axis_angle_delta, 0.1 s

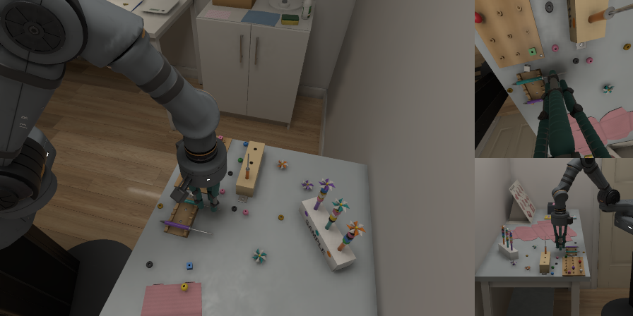R 530 -22 46, 0 0 -100, 99 11 0, 24. Base. Camera 536 -385 647, 12 63 -77, 99 -17 1

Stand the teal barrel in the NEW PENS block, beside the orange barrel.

position: 0.1 0.0 -0.7; rotation: -0.13 0.77 -0.62 0.1
